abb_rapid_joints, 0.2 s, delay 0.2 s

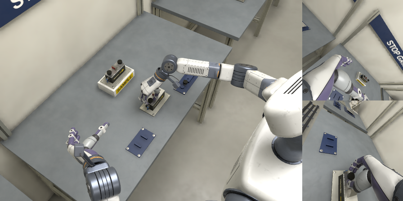R joints 41 39 -44 77 77 -61 -43, 604 -227 75, 0 1 -100, 52 85 1, 28, tips 15 25 124, 24 68 125, 6 69 125, -10 40 66, -22 39 59. L joints 35 41 -7 127 54 -78 114, 554 182 443, 40 -88 -25, -79 -47 39, 96, tips 15 12 123, 21 -106 124, 4 -106 125, -13 -107 122, -28 -104 102. Torso joints 834. Camera 168 422 1175, 32 -48 -82, -84 -55 0
T_ROB_R: MoveAbsJ [41.0,39.4,-43.7,76.9,77.4,-61.3,-42.8], vmax, fine, tool0;
T_ROB_R: g_MoveTo 28.3;
T_ROB_R: Set_thumb [15.1,25.0,124.2];
T_ROB_R: Set_index [24.0,68.1,125.0];
T_ROB_R: Set_middle [6.4,68.6,125.2];
T_ROB_R: Set_ring [-10.0,40.2,65.8];
T_ROB_R: Set_little [-21.7,39.0,59.3];
T_ROB_L: MoveAbsJ [35.0,41.2,-7.2,127.3,54.2,-78.4,113.6], vmax, fine, tool0;
T_ROB_L: g_MoveTo 96.0;
T_ROB_L: Set_thumb [15.0,12.0,123.1];
T_ROB_L: Set_index [21.1,-105.6,124.2];
T_ROB_L: Set_middle [4.0,-106.2,125.3];
T_ROB_L: Set_ring [-12.6,-106.9,121.5];
T_ROB_L: Set_little [-28.2,-104.4,102.2];
Set_torso [834.1];

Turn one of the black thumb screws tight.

T_ROB_R: g_MoveTo 18.3;
T_ROB_R: Set_thumb [15.1,30.0,124.2];
T_ROB_R: Set_index [24.0,64.1,125.0];
T_ROB_R: Set_middle [6.4,62.6,125.2];
T_ROB_R: Set_little [-21.1,39.0,58.7];
T_ROB_L: MoveAbsJ [35.0,41.2,-7.1,127.3,54.2,-78.4,113.5], vmax, fine, tool0;
